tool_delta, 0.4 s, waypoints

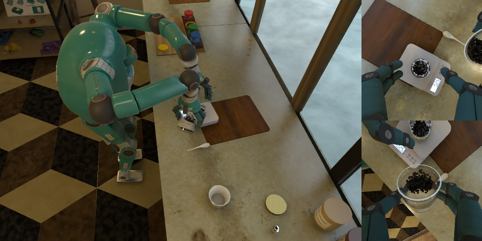R 44 852 685, 3 100 5, 92 -1 -40, 62, tips 0 -43 145, 12 37 146, -12 36 146. L 100 874 812, 28 91 -31, -73 -1 -68, 78, tips 0 48 146, 12 -46 146, -12 -47 146. Base. Camera 983, 1 78 63, 100 -1 0

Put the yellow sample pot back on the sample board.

R501500499500500500485t500539488i500468491m500468491 L500498505500500500501t500500500i500500500m500500500 B500500500
